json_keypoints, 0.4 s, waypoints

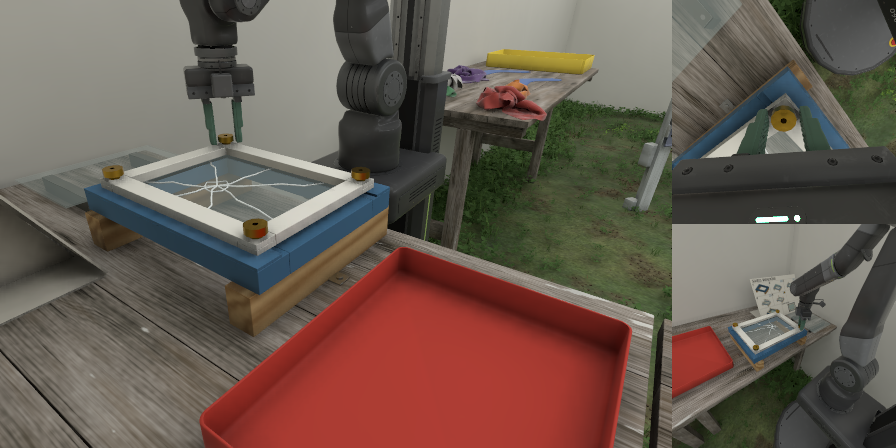R 396 -107 118, 0 0 -100, -82 57 0, 34. Base. Camera 904 496 336, -73 -51 -46, -58 82 1
{"arm": {"points": [396.3, -106.3, 237.9, 418.6, -121.9, 117.9, 373.7, -91.1, 117.9]}, "base": [0.0, 0.0, 0.000]}

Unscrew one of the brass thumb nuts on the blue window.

{"arm": {"points": [396.6, -106.5, 238.5, 404.9, -112.5, 118.5, 388.1, -100.9, 118.5]}, "base": [0.0, 0.1, 0.000]}
